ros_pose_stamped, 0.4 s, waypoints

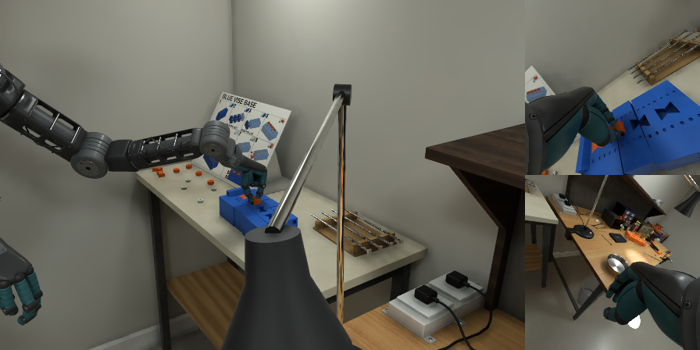R 487 -88 126, 1 3 -100, 100 -6 1, 18, tips 15 30 124, 23 63 126, 6 63 126, -10 41 66. L 601 592 79, -1 9 -100, -50 -86 -8, 0, tips 15 -36 124, 17 -55 126, 6 -45 63, -10 -43 55. Base. Camera 1098 -532 595, -36 87 -34, 92 39 0
right_pose: {position: {x: 0.4866, y: -0.0885, z: 0.1260}, orientation: {x: -0.726, y: -0.687, z: -0.014, w: 0.009}}
right_gripper: {position: 0.0178}
right_thumb: {thumb_x: 0.0150, thumb_y: 0.0305, thumb_z: 0.1243}
right_index: {index_x: 0.0235, index_y: 0.0634, index_z: 0.1259}
right_middle: {middle_x: 0.0059, middle_y: 0.0631, middle_z: 0.1256}
right_ring: {ring_x: -0.0102, ring_y: 0.0405, ring_z: 0.0662}
left_pose: {position: {x: 0.6012, y: 0.5918, z: 0.0790}, orientation: {x: -0.965, y: 0.259, z: 0.016, w: 0.044}}
left_gripper: {position: 0.0000}
left_thumb: {thumb_x: 0.0154, thumb_y: -0.0360, thumb_z: 0.1243}
left_index: {index_x: 0.0171, index_y: -0.0553, index_z: 0.1257}
left_middle: {middle_x: 0.0065, middle_y: -0.0449, middle_z: 0.0632}
left_ring: {ring_x: -0.0099, ring_y: -0.0429, ring_z: 0.0554}
base: {forward: 0.0000, left: 0.0000, turn_left: 0.000}

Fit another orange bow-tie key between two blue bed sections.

right_pose: {position: {x: 0.4867, y: -0.0886, z: 0.1262}, orientation: {x: -0.726, y: -0.687, z: -0.014, w: 0.009}}
right_gripper: {position: 0.0174}
right_thumb: {thumb_x: 0.0151, thumb_y: 0.0307, thumb_z: 0.1247}
right_index: {index_x: 0.0235, index_y: 0.0633, index_z: 0.1259}
right_middle: {middle_x: 0.0059, middle_y: 0.0630, middle_z: 0.1257}
right_ring: {ring_x: -0.0102, ring_y: 0.0405, ring_z: 0.0656}
left_pose: {position: {x: 0.5968, y: 0.5945, z: 0.0816}, orientation: {x: -0.963, y: 0.230, z: 0.054, w: 0.128}}
left_thumb: {thumb_x: 0.0197, thumb_y: -0.0591, thumb_z: 0.1152}
left_index: {index_x: 0.0201, index_y: -0.0325, index_z: 0.1156}
left_middle: {middle_x: 0.0065, middle_y: -0.0449, middle_z: 0.0630}
left_ring: {ring_x: -0.0098, ring_y: -0.0421, ring_z: 0.0562}
base: {forward: 0.0001, left: 0.0002, turn_left: 0.000}
